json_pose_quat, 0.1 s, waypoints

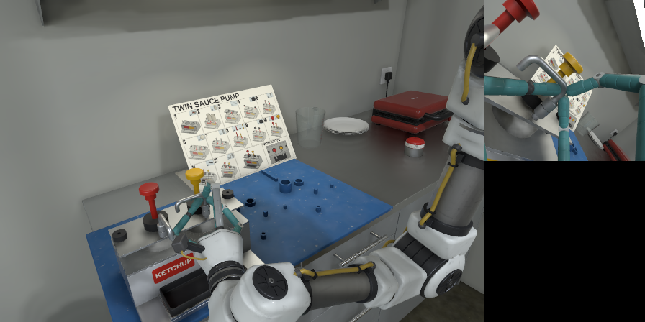R 472 -363 194, 24 -95 21, -93 -17 33, 7, tips 0 -11 167, 7 5 167, -8 4 167. Base. Camera 381 203 525, 1 -90 -43, -100 2 -6
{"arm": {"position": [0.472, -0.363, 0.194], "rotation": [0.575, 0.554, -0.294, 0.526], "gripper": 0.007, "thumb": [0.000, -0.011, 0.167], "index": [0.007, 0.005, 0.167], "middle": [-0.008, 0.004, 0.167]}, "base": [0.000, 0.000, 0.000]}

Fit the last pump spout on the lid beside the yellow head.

{"arm": {"position": [0.473, -0.362, 0.191], "gripper": 0.000, "thumb": [0.000, -0.006, 0.165], "index": [0.002, -0.002, 0.162], "middle": [-0.007, -0.001, 0.165]}, "base": [0.000, 0.000, 0.001]}
